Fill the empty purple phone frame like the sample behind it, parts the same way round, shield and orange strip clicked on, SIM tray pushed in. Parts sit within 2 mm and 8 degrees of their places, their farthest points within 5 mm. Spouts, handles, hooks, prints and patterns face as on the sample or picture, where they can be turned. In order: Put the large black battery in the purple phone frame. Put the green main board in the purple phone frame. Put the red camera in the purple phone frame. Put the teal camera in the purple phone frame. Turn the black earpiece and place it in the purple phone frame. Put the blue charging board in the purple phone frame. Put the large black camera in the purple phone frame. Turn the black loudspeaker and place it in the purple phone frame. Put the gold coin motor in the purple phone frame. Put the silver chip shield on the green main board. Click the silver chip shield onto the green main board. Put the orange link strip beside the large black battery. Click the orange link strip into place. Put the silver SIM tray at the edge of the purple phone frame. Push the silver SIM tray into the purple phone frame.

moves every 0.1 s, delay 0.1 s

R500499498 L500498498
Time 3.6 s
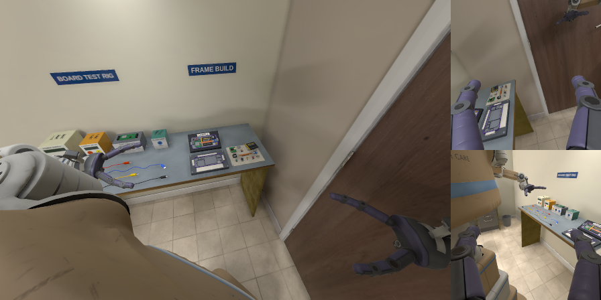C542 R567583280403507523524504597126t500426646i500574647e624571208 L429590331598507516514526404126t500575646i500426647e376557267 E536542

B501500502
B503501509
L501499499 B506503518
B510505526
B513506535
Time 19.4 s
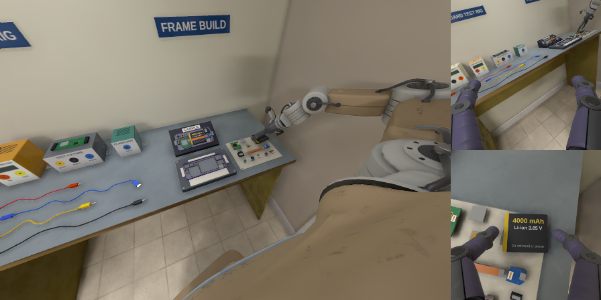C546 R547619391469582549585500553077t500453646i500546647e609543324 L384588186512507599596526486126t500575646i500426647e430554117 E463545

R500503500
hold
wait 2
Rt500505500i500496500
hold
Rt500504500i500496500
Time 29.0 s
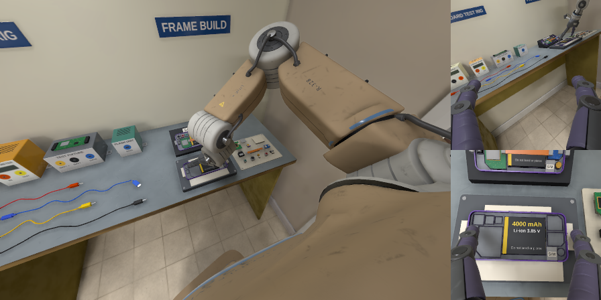C546 R486615347478581554593500537126t500424646i500574647e529522337 L384588186512507599596526486126t500575646i500426647e430555118 E463545

R502496500
R503493501501500500500t500511500i500491499
R504490503t500507499i500490499
R506489506501500501500t500506500i500488500
R510489511502500501500t500506500i500488500
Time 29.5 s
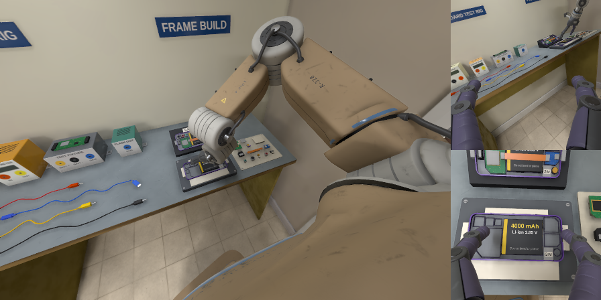C546 R487612348478581555593500537100t500441646i500557647e530520336 L384588186512507599596526486126t500575646i500426647e430555118 E463545

R513489514t500506500i500488498
R514492515501500500500t500507500i500488493
R514494515501500501500t500508500i500487488
R515495516501500501500t500508499i500487486
R515496517t500508496i500490491
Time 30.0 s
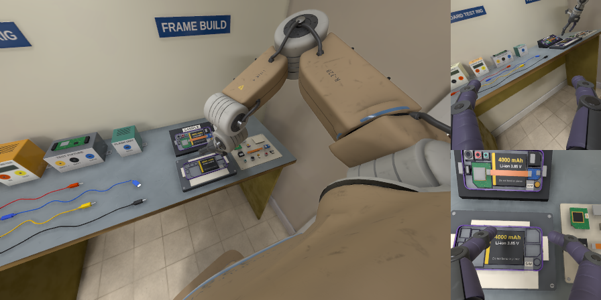C546 R493608356477579557593500537067t500452646i500536637e541518340 L384588186513507599596526486126t500575646i500426647e430555118 E463545

R515497517502501501500t500508492i500497496
R515499517t500509489i500497499
R515500516t500512488
R515501516501500500500t500509493i500499499e527510504
R515501517502500501500t500501503i500495499e528512503
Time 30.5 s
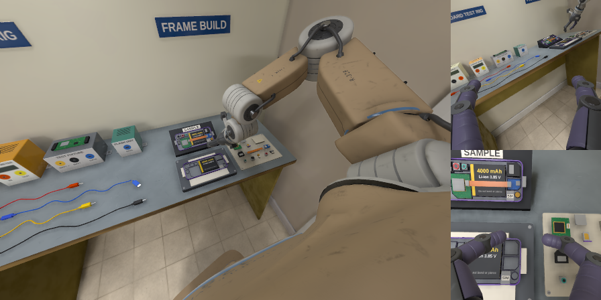C546 R501607365477578559593500536043t500468632i500528631e555520342 L384588186513507599596526486126t500575646i500426647e430555118 E463545

R515503517t500494505i500499500e526513502
R515504516501500501500t500500497i500501500e525513501
R514505515502500501500t500504494e527516499
R514507515e525518499
R514509515t500502499
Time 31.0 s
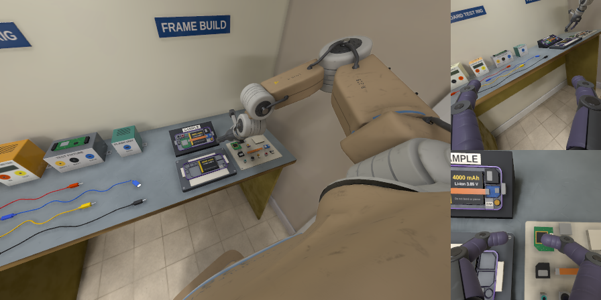C546 R508610374476576561593500536041t500470630i500528630e569528343 L384588186513507599596526486126t500575646i500426647e430555118 E463545

R513511513501500501500t500502500
R511513512502500501500t500501500
R510514510
R507513506501500501500
R504511503502500501500
